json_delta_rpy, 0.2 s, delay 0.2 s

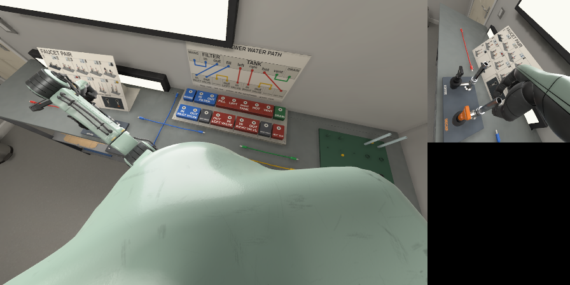R 688 373 1092, 3 -2 -100, 98 20 2, 9, tips 15 36 149, 29 74 151, 8 54 84, -14 50 75. Base. Camera 86 -20 1641, 38 -14 -91, -34 -94 0

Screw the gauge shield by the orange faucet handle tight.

{"arm": {"grip": 0.00, "thumb": {"thumb_x": 5.8, "thumb_y": 4.9, "thumb_z": 0.0}, "index": {"index_x": -4.1, "index_y": -5.3, "index_z": -1.1}}}
